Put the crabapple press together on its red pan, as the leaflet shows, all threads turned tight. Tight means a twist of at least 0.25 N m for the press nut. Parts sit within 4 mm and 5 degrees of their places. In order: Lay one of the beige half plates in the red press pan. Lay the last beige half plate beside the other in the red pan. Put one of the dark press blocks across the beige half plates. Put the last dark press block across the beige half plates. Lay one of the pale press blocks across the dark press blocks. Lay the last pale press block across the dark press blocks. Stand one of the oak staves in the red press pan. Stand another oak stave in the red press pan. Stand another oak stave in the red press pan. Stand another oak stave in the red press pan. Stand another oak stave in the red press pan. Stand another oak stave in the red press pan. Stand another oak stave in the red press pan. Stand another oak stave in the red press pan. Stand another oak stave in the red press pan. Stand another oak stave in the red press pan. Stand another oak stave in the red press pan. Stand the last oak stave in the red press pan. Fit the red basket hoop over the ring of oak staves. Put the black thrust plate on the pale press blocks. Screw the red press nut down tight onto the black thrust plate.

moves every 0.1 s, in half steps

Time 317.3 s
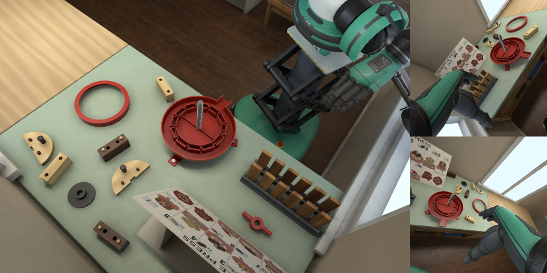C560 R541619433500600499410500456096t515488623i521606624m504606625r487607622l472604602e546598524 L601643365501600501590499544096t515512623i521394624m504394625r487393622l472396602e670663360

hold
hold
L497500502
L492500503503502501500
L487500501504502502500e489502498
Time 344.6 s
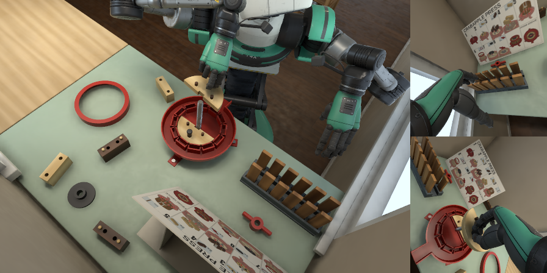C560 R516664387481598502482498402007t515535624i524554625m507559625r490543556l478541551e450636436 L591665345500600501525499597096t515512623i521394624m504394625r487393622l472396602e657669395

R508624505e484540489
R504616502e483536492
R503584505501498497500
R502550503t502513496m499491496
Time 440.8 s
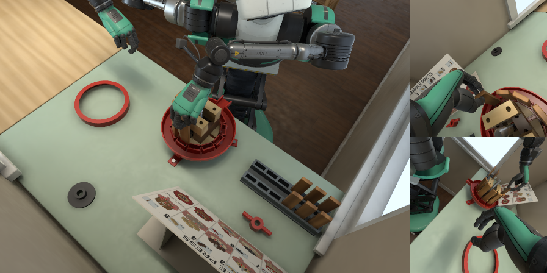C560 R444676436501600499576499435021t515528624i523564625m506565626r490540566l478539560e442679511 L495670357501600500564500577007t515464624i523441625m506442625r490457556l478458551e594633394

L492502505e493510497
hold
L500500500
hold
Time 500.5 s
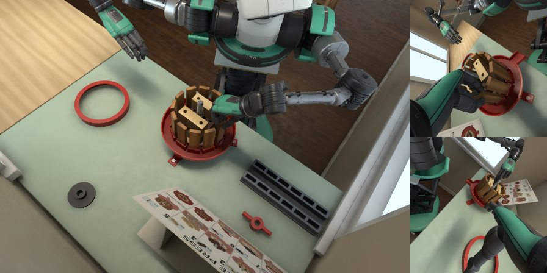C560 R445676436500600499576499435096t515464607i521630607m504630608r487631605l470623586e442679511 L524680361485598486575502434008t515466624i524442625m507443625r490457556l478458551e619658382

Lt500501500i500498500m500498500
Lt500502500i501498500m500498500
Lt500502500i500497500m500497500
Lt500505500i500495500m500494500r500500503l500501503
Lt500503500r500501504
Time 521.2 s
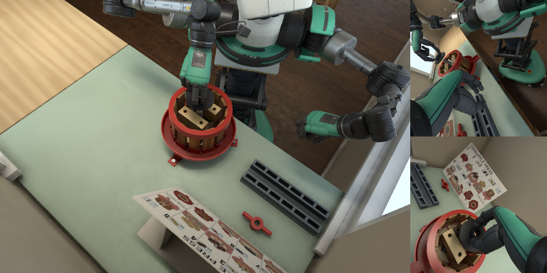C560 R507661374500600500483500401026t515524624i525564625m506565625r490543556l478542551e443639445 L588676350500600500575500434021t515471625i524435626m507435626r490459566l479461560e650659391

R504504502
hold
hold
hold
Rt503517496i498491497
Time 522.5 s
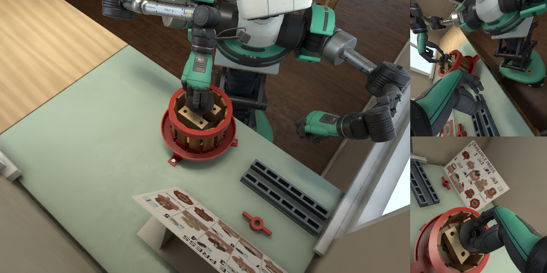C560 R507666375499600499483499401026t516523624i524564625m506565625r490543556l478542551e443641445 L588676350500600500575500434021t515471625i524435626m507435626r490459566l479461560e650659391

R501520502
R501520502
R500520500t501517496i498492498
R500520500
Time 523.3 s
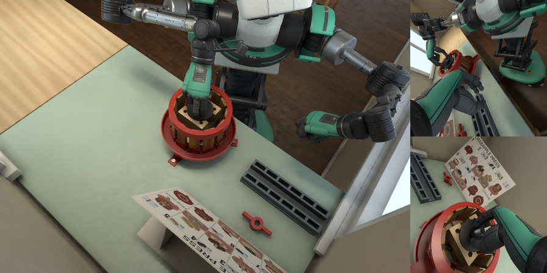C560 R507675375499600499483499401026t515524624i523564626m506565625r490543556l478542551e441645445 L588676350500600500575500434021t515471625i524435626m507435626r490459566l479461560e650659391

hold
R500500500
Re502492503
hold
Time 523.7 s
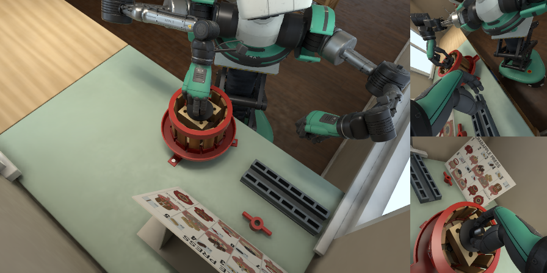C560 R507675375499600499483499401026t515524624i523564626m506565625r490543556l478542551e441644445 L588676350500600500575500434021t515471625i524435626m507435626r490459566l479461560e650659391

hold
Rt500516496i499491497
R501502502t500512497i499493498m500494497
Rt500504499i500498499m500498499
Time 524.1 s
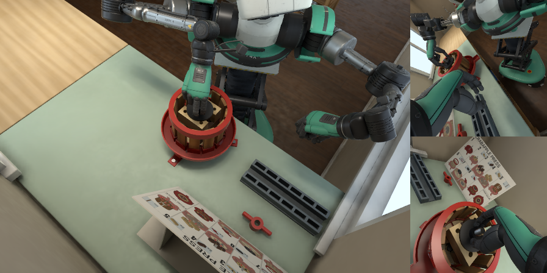C560 R507676375499600499483499401026t515523624i524564625m506565625r490543556l478542551e441644446 L588676350500600500575500434021t515471625i524435626m507435626r490459566l479461560e649659391

Rt501500500i500501500m500501500
Rt501499500i500502500m500501500
Rt500498500i499502500m500502500
Rt500498500i499502500m500502500
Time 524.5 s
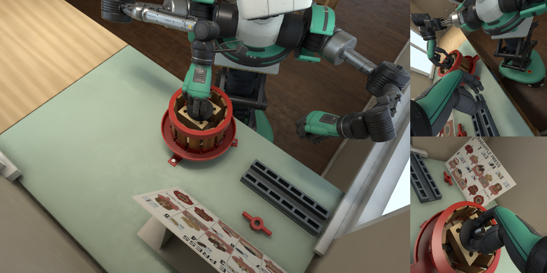C560 R507676375499600499483499401031t515521624i523567625m506568625r490543556l478542551e441644446 L588676350500600500575500434021t515471625i524435626m507435626r490459566l479461560e649659391

Rt500495500i500507500m500507500r500499501l500499501
Rt500493500i500508500m500507500r500499502
Rt500495500r500499505l501498505
Rt500499500i500503500r500499504l501499503
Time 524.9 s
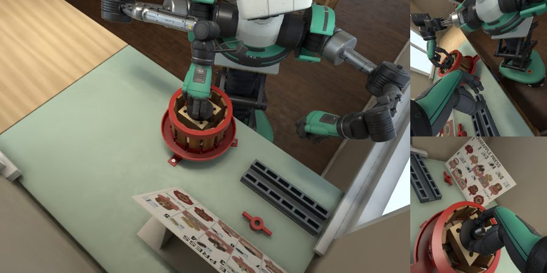C560 R507676375499600499483499401044t515515624i523574625m506575625r490542559l478540554e441644446 L588676350500600500575500434021t515471625i524435626m507435626r490459566l479461560e650659391

R500496500t500502500r500499506l501499505 L498502497500498500500t500502500i499498500m500498500
R497480499t500503500r500499505l500499504 L484512475500484500500t500508500i499492500m500493500
R489462498r500499505l500499504 L466526450500466500500t500513500i500487500m500487500
R454460484r500500502 L455536434501450502500t500512500i500488500m500488500
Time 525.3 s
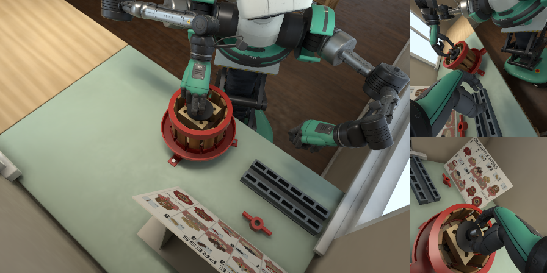C560 R505671374498600499483499401042t515518624i523575626m506575625r490540565l478539559e441643446 L583680343500600500585500448041t515481625i524425626m507425626r490459566l479461560e647659390

R416470468r500500501 L451540427501440502500
R393482462 L450538430500436500500e486502493
R384492460502500499500 L453534433498434501500e488498493
R383502458 L456532435498434501500e491502496
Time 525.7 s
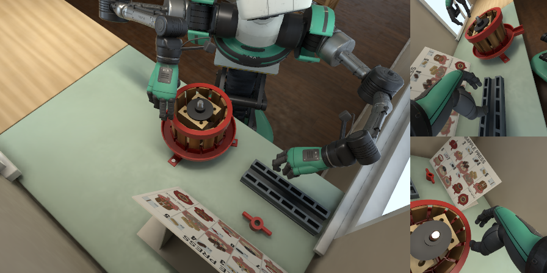C560 R482667365499600500483500401042t515518624i523575626m506575625r490540566l478539559e437649452 L573689327500600501600500493051t515486625i523421626m507420626r490459566l479461560e643661388

R386508459 L457532437498434501500e487502494
R386514459 L457536437498432501500e487500494
R386518459499500498500 L455534436498432501500
R385520457 L453536433497434499500
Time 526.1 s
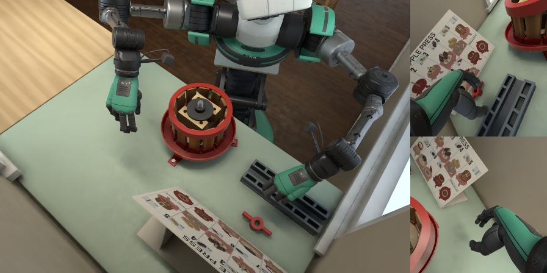C560 R457671356500600500483500401042t515518624i523575626m506575625r490540566l478539559e435654455 L564696314500600501591499541051t515486625i523421626m507420626r490459566l479461560e639661386

R386520459e500506496 L450536430497434499500
R393520462e502500489 L448540426498438501500
R404516464 L451542427498444501500
R430512471500500500500 L465540449498464501500
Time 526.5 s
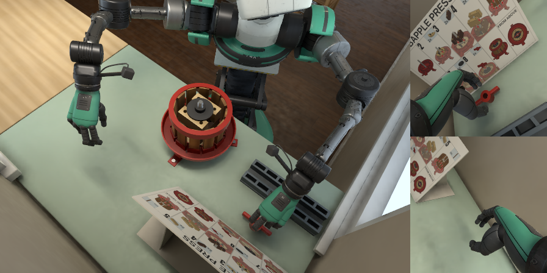C560 R434675348501600500483500401042t515518624i523575626m506575625r490540566l478539559e435655453 L554705298500600501566499575051t515486625i523421626m507420626r490459566l479461560e623661382

R458506482 L481532474
R481500493 L495518489497496499500
R494498499 L500508496
hold
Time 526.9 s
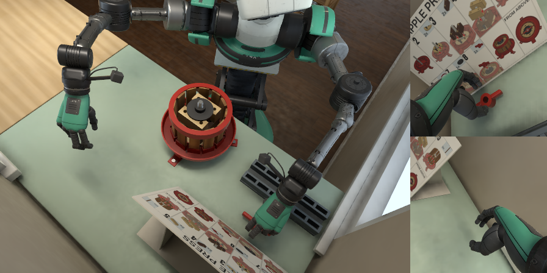C560 R430676347501600500483500401042t515518624i523575626m506575625r490540566l478539559e436655450 L553709296500600500563500577051t515486625i523421626m507420626r490459566l479461560e619663381

L498502501500500500500
hold
hold
hold
L506520501
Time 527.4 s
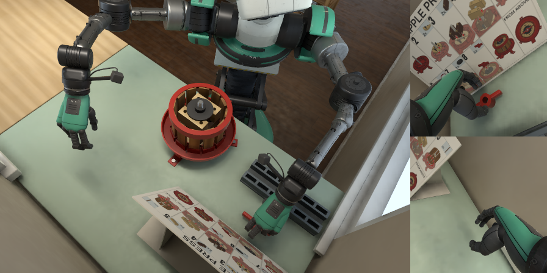C560 R430676347500600500483500401042t515518624i523575626m506575625r490540566l478539559e436655450 L552709296500600500563499577051t515486625i523421626m507420626r490459566l479461560e618663381

L510542501
L507544500
L503532501t500496500i500503500m500504500
L500516500498500501500t500494500i500505500m500506500
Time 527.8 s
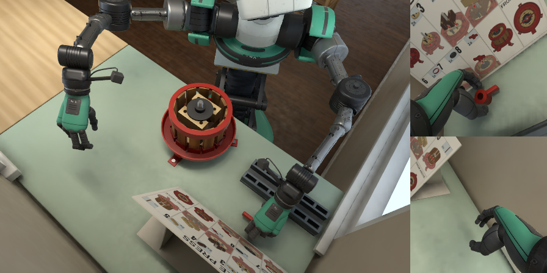C560 R430676347500600500483500401042t515518624i523575626m506575625r490540566l478539559e436655450 L554717296500600500563499577049t515485625i523421626m507421626r490459566l479461560e620667381

Lt500494500i500505500m500506500
Lt500495500i500506500m500506500
Lt500500499i500506500m500506500
R500500500 Lt500501500i500506500m500506500
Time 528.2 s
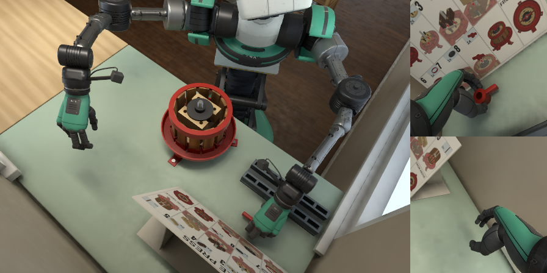C560 R430676347500600500483500401042t515518624i523575626m506575625r490540566l478539559e436655450 L554718296500600500563500577036t515480625i523429626m507429626r490459566l479461560e621667381

Lt500501500i500506500m500506500
Li500506500m500506500
L501498502i500506500m500501499
Lt500495499i500502499m500503498
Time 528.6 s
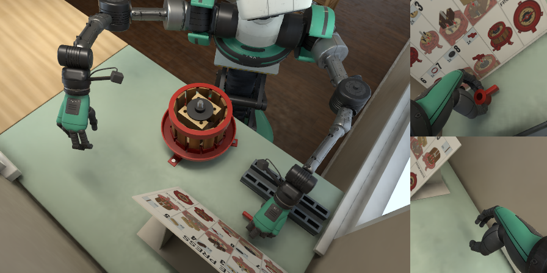C560 R430676347500600500483500401042t515518624i523575626m506575625r490540566l478539559e436655450 L554718296500600500563500577033t515482625i524435626m507434626r490459566l479461560e621667381

Lt501488498i500503499m500505498r500500498l500499498
Lt501484497i499505498m499507498r500500497l501500497
L498496501l501499497
L497480507i499507498r500500497l501499497e504482502
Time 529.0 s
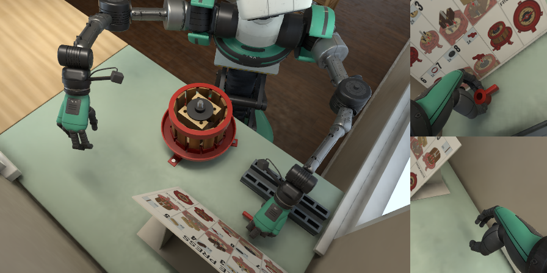C560 R430676347500600500483500401042t515518624i523575626m506575625r490540566l478539559e436655450 L554718296500600500563500577031t515480624i524435625m506435625r490459564l479461557e621667381

L493460514r500500497
L478436540t501484497i499508498m500508497r500500497l500500498
L463424569t501483497m500509497r500500497l500500498
L457418582t502481496i499509497l500500498
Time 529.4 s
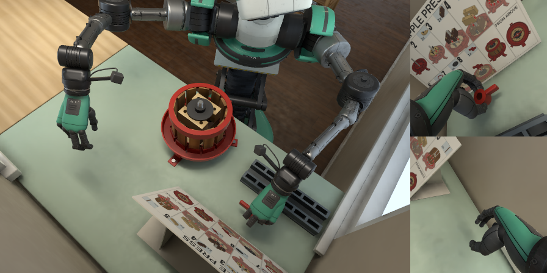C560 R430676346500600500483500401042t515518624i523575626m506575625r490540566l478539559e436655450 L550709302500600500563500577030t515480624i524435625m506435625r490459561l479460554e624659382

L456418583r500499497l500499498e510444512
L455418581502500499500l500499498
L454418584r499499498
L454418584
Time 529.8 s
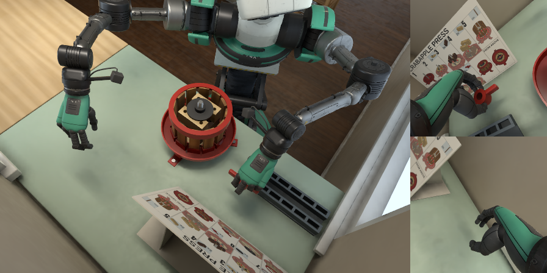C560 R430676347500600500483500401042t515518624i523575626m506575625r490540566l478539559e436655450 L539689322500600500563500577030t515480624i524435625m506435626r490458557l479459552e626648385

L456418583
L454420584r500499499l500499499e480450517
L454424584
L452428588499500498500
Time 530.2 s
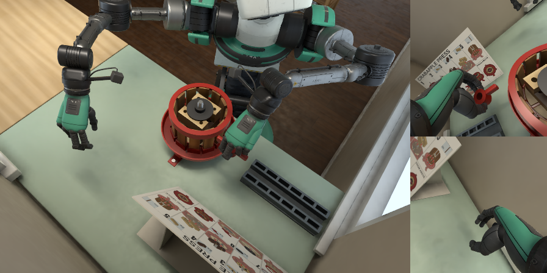C560 R430676347500600500483500401042t515518624i523575626m506575625r490540566l478539559e436655451 L529672339500600500563500577030t515480624i524435625m506435626r490458556l478458551e622638389

L449436592
L447446595e462458522
L446458598e461460525
L446474598e457466522
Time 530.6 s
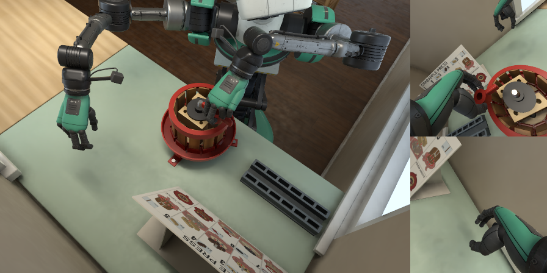C560 R430676347500600500483500401042t515518624i523575626m506575625r490540566l478539559e436655450 L517661360500600499563500578030t515480624i524435625m506435626r490458556l478458551e615629393

L450486589e461472520
L466502562
L484512531
L495512510
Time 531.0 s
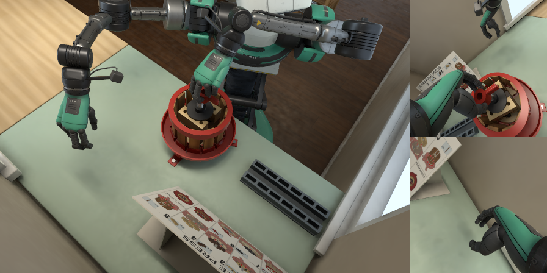C560 R430676347500600500483500401042t515518624i523575626m506575625r490540566l478539559e436655450 L509660374500600499563500578030t515480624i524435625m506435626r490458556l478458551e609626396

L499506503
hold
hold
hold
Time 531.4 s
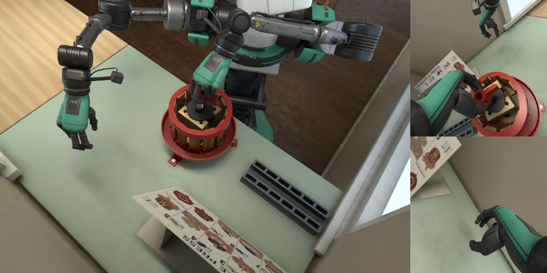C560 R430676347500600500483500401042t515518624i523575626m506575625r490540566l478539559e436655450 L508661374500600500563500577030t515480624i524435625m506435626r490458556l478458551e609626396

L500498500
hold
hold
Lt500481496i498509498
hold
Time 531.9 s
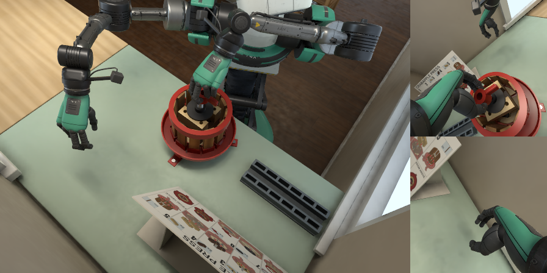C560 R430676347500600500483500401042t515518624i523575626m506575625r490540566l478539559e436655450 L508662374500600500563500578030t515480624i524435625m506435626r490458556l478458551e609626396

hold
L494502499497500499500
L489506498496500498500
L491510496496500498500
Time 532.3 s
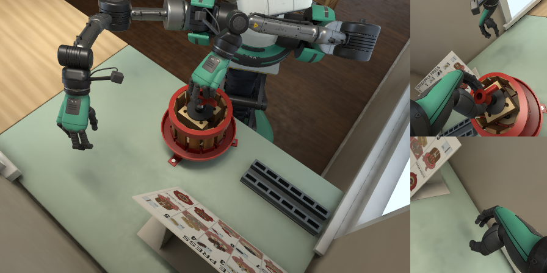C560 R430676347500600500483500401042t515518624i523575626m506575625r490540566l478539559e436655450 L507662374501600498563501577030t514480624i524435626m506435626r490458556l478458551e607626396

L497510499
L501508502
L503506501
L503506501
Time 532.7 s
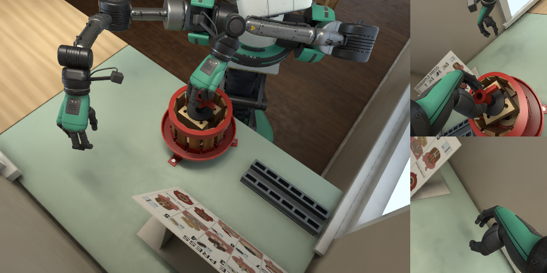C560 R430676347500600500483500401042t515518624i523575626m506575625r490540566l478539559e436655450 L507665373501600497563501577030t514480624i524435626m506435626r490458556l478458551e607626396

L500504500500504500500
L500502500500518500500
L501500502500536500500
L501500502500558500500e524536475
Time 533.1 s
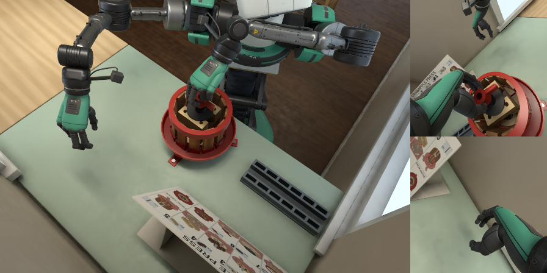C560 R430676347500600500483500401042t515518624i523575626m506575625r490540566l478539559e436655450 L507665373501600497573502568030t514479624i524435626m506435626r490458556l478458551e609629393

L501500502500576500500
L501500502500582500500
L501500502500584500500e498560471
L502498499500584500500
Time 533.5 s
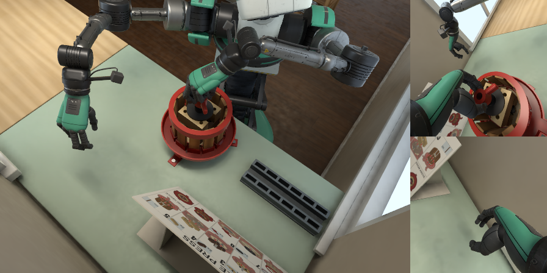C560 R430676347500600500483500401042t515518624i523575626m506575625r490540566l478539559e436655451 L507666374499600497599502516030t515479624i524435626m506435626r490458556l478458551e611641387

L502498499500584500500
L502498499500584500500t501483496i498511497
L502498499500582500500e439524501
L503498501500570500500
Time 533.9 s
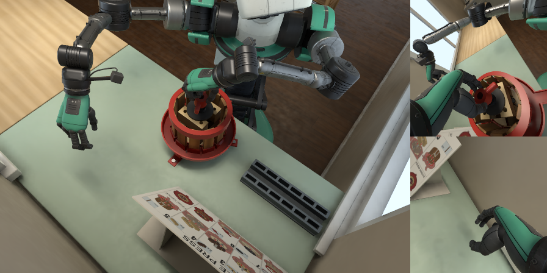C560 R430676347500600500483500401042t515518624i523575626m506575625r490540566l478539559e436655451 L507666374497600499590502456029t516478624i523434626m506435626r490458556l478458551e601650385

L503498501500556500500
L502492499498532501500
L502486499
L502486499
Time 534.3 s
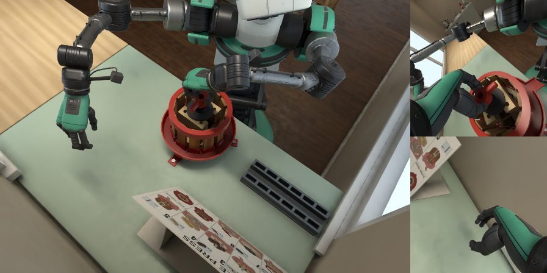C560 R430676347500600500483500401042t515518624i523575626m506575625r490540566l478539559e436655450 L507665374496600499575502434029t516478624i523434626m506435626r490458556l478458551e593651386

L503488501499500498500
hold
Lt499484497i498513496
hold
hold
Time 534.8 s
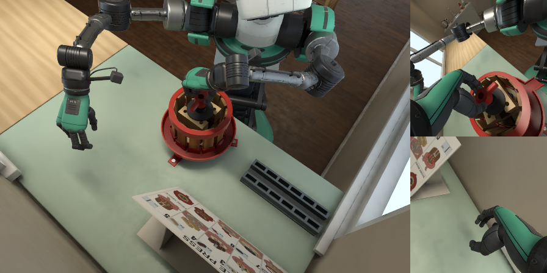C560 R430676347501600500483500401042t515518624i523575626m506575625r490540566l478539559e436655450 L507665374497600499575502433028t514478624i523433626m506435626r490458556l478458551e592650386

L499504503t500492498i499507498m500504498
L495512503t501500500i501500500m500501500
L488512503501498497500t500501500i500498500m500499500e492494505
L476510503t501500500i500497500m500497500e480488510
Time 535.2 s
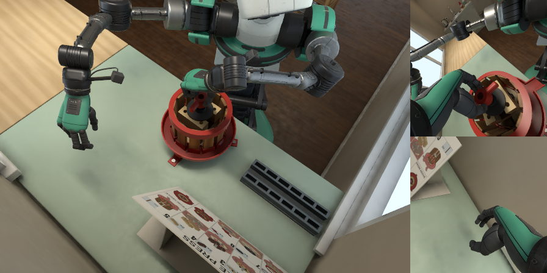C560 R430676346500600500483500401042t515518624i523575626m506575625r490540566l478539559e436655450 L505667374498600500575501434033t514482625i523433626m506436626r490458556l478458551e592650387

L456504502501488497500t501500499i500497500m500496500e469478518
L438504497501478497500t500498499i500497500m500496500e457472525
Re502494503 L423498502501472497500t500499499i500490499m500489500r500500503l500502503e444466538
L419500514499470498500t501507500i500486499m500485500r500501504e439478539
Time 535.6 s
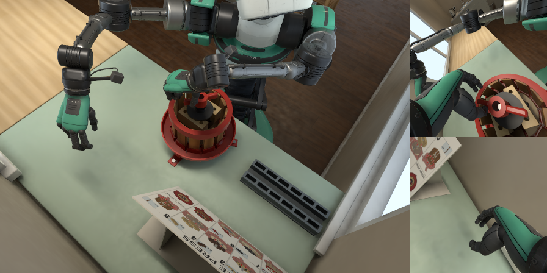C560 R430676347500600500483500401042t515518624i523575626m506575625r490540566l478539559e436655450 L492667374500600500585500447047t514487624i523425626m506426626r490458558l478459552e582644392

L434502535500470500500t501513500i500484500m500483500r500503504l501502506e472486520
L460500552498472501500t501520499i500484500m500483500r500501505l500500504e517480501
L497500559498472501500t502521498i500484500m500483500r500501505l500500502e557472485
L531498556498470501500t502522495i500487500m500483500r500500504l500500502
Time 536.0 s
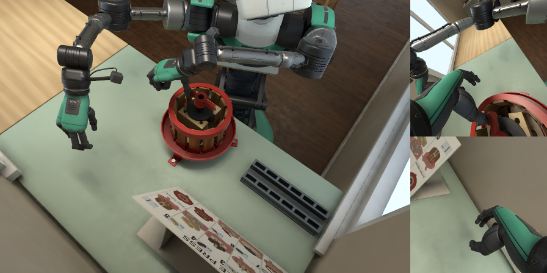C560 R430676347501600500483500401042t515518624i523575626m506575625r490540566l478539559e436655451 L486667384500600500594500465092t513510623i523403626m506404626r490460564l478460557e583640394

L558500532500470500500t503514495i500493500
L571500504501472502500t504508496i500495499
L571502469501472502500r500500501l501500501
L558502442500472500500t503501499
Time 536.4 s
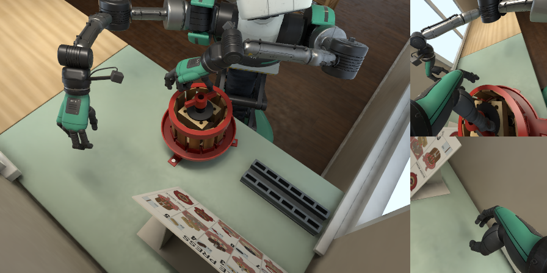C560 R430676347500600500483500401042t515518624i523575626m506575625r490540566l478539559e436655451 L500668382499600500599501486096t518519619i524396625m506395626r490460566l479460558e603636390

L528500421502472499500t502498502
L499500413502472499500t501495503l500501501
L467502422499474498500t499493503e455500507
L442502439499474498500t498492502e430496516
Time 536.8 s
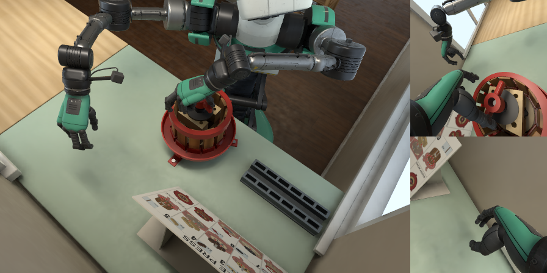C560 R430676347500600500483500401042t515518624i523575626m506575625r490540566l478539559e436655451 L498668365500600500600500507096t521516622i524396625m506395626r490460566l479461559e602637390

L427502471500472500500t497492502e424496522
L427502501498472501500t497493502e434496523
L443500534498472501500e460492519
L467500556498474501500t500496501
